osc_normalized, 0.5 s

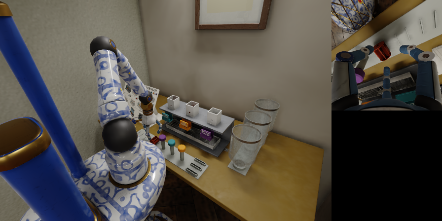R 379 195 78, 0 0 -100, 91 42 0, 67, tips 0 -42 146, 36 21 146, -36 21 147. Base. Camera -167 -394 716, 65 55 -52, 60 -79 -8

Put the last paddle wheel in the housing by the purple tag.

[0.003, 0.000, -0.175, 0.000, 0.000, 0.000, 0.42, 0.000, 0.065, -0.005, -0.068, -0.042, -0.012, 0.074, -0.045, -0.014, 0.000, 0.000, 0.000]
